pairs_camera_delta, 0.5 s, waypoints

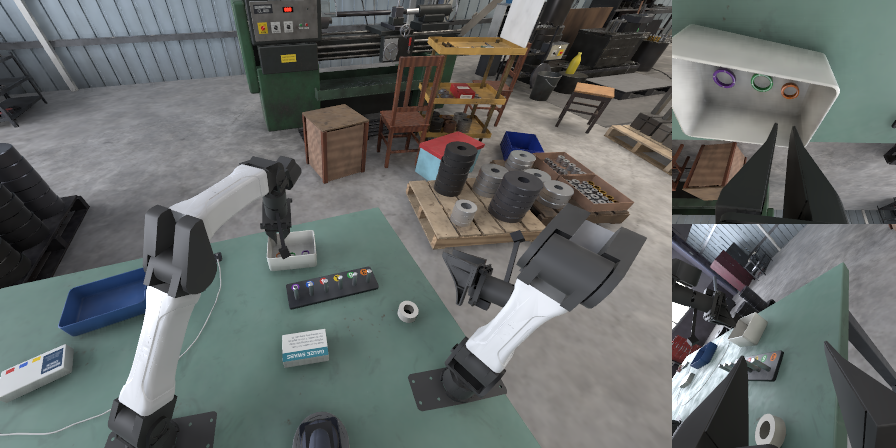R 292 76 675, -73 -30 62, 65 0 76, 75. L -163 48 776, -11 47 87, -99 6 -16, 14. Camera 1510, 0 -73 -69

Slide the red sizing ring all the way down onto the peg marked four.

R: position x=+0 y=+0 z=+0 | L: position x=-10 y=+64 z=+13 rotation rx=-17.0 ry=-2.9 rz=+1.3
